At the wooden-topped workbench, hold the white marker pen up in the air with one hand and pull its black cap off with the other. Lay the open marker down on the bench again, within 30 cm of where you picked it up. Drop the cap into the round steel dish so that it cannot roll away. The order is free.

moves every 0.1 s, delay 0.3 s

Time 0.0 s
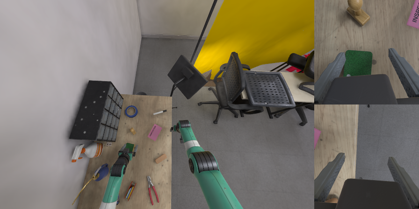C568 R538718277500600500600500495080e543613234 L451717250503588548600500494080e447629170

hold
R508503501502498500500
R520506502505496500500
R538510501510492499500
R553510497514489498500
R563505489517486495500
R566498481518485492500
R565488473518485489500 L504496499500500498500
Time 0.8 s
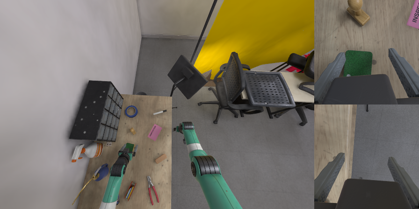C568 R545720278500600506600500500080e545617230 L451717250503588548600500494080e447629170

R561480466516486487500 L510490497501501495500
R556471461515487484500 L519480495502503491500
R549465457513488482500 L527472493503504488500
R542460456511489481500 L532467493503505487500
R535458456509491481500 L532465493504506487500
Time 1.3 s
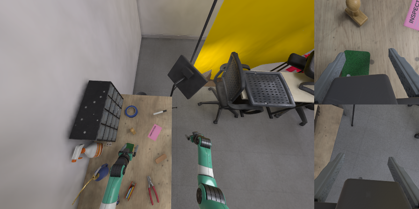C568 R570717270507595529597487519080e552630202 L453715250505588548600497494080e447629169

R527460462506493483500 L528469494503506488500
R519467470504495486500 L523474495503505490500
R512477480502496491500 L516482497502504493500
R507487489501498495500 L509490498
L504495499501501498500
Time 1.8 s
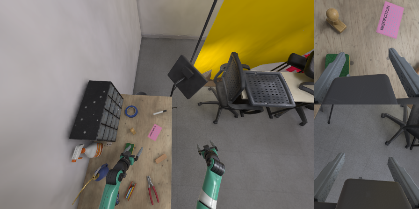C568 R585702253523587544588463528080e543632177 L464703247523583550597481487080e446627161

hold
R500500500
hold
hold
B500499504
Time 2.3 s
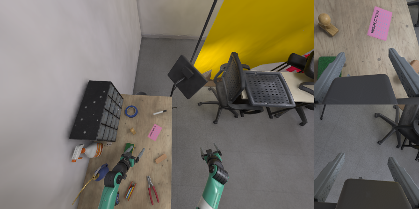C568 R588697249527585545585457530080e539631171 L467699246528581551596477484080e446626159

B500497512
B501494521
B501491529
B502489537
B502487545
B502485552
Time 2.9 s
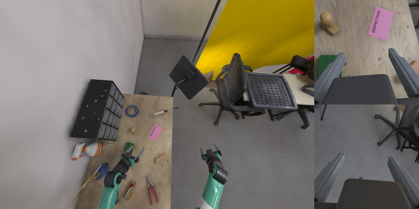C568 R587697250527585546585457530080e540631172 L467699246528581551596477485080e447626158

B503482559
B503481565
B504479571
B504478576
B504477580
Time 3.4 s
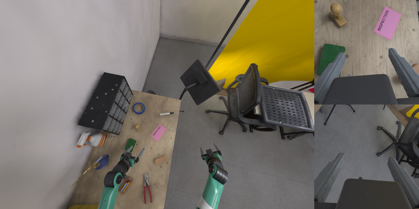C569 R579697249527585545585457530080e531631171 L459700245528581551596477485080e438626158

B504476583
B505475586
B505474589
B505474590
B505474590
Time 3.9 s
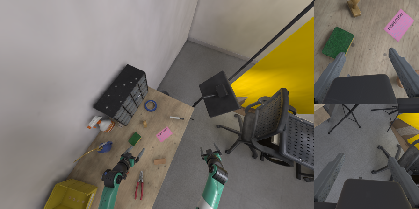C569 R584694249527585545585457530080e536627171 L463696245528581551596477485080e443622158

B505474589
B505474588
B504475586
B504476583
B504477580
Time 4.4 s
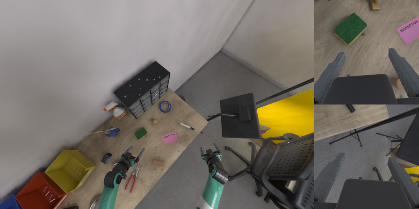C569 R584694249526585546584457532080e538627170 L464696242527581552596476487080e446622154

B504478575
B504480570
B503481564
B503483558
B502485551
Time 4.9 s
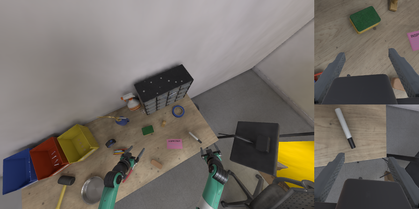C569 R586698251526585546585457531080e539632173 L466700246527581552596476486080e446627157

B502488544
B502490536
B501492528
B501494520
B500496511
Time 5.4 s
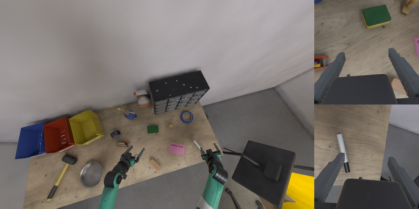C569 R591695249526585546585457531080e544629170 L470697244527581552596477486080e451623156

hold
hold
hold
hold
hold
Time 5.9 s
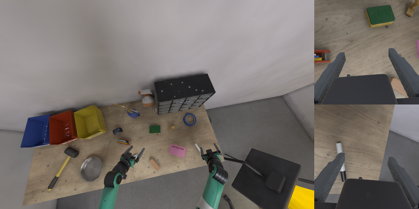C569 R586696247528585545585457529080e537629169 L466698245529581551596477483080e444624157

R499510499498498502462
R498521497496495504500
R496536495495492507500
R494544493494489509500
R492547492494489510500
R493544492495489510500
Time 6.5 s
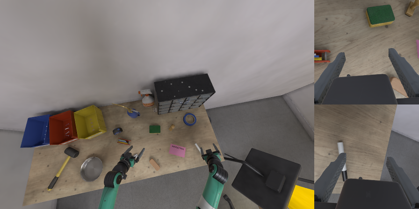C569 R586698247525586544586459531067e538629171 L466698245529581551596477483080e444624157

R494535493497491509500
R495526494499493507500
R497515496
hold
R499502499499500501500
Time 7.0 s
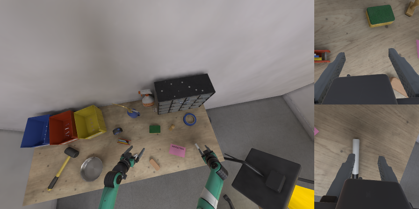C569 R584715244508591541584472546042e543630179 L466698245529581551596477483080e444624157

R500501500
hold
R500500500500500500500
R500505500498500502500
R500513500495500504500
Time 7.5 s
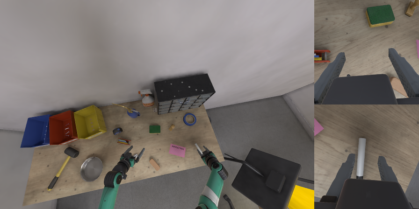C569 R583719243503591540584476549042e544630181 L466698245529581551596477483080e444624157

R501522501491500508500
R501528501488500510500
R500529500487500511500
R500526500489500509500
R500519499491500507500
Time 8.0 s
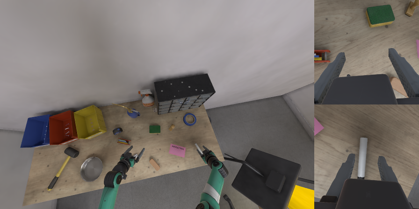C569 R583722243500593536585481550042e548630185 L466698245529581551596477483080e444624157

R500513499494500504500
R499507499496500503500
hold
hold
hold
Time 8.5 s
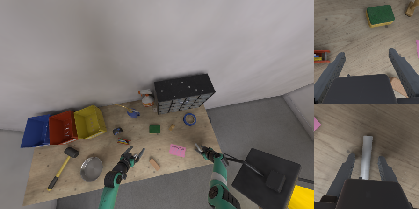C569 R583732243488597523586498551042e562627199 L466698245529581551596477483080e444624157

R500501500500500500460
R500500500500500500460
R500500500500500500460
hold
hold
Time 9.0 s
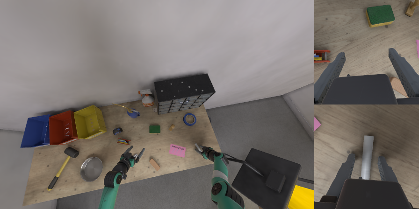C569 R583733243487597521586500551042e564625202 L466698245529581551596477483080e444624157

hold
hold
R500500500500500500465
hold
hold
hold
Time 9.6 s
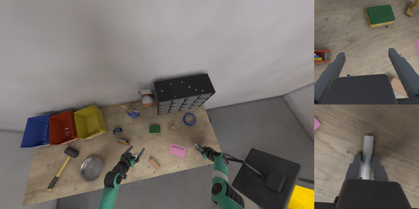C569 R583733243487597521586500551015e564625202 L466698245529581551596477483080e444624157

hold
R500498500501500499500
R500494500502500498500
R500488499505500496500
R500481501508500494500
R497473504511502493500
R492467511514504493500
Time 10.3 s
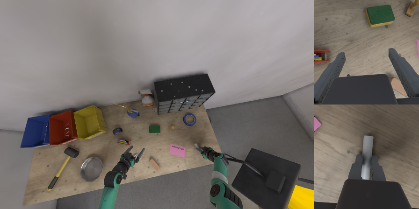C569 R583732243488597522586499551014e563626200 L466698245529581551596477483080e444624157

R480465523514508498500
R469467535513511504500
R458471544511514511500
R450475546509515516500
R444478543506515519500
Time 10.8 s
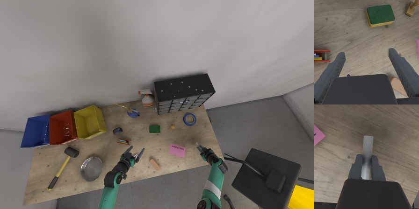C569 R580721247497593537588485545014e549630186 L466698245529581551596477483080e444624157

R440480540504514520500 L501500500500500500462
R437480535502513521500 L506498502500501498500
R435481531501512522500 L512496505499501496500
R433481526499512522500 L520493508499502493500
R431482522498511522500 L526491511498502491500
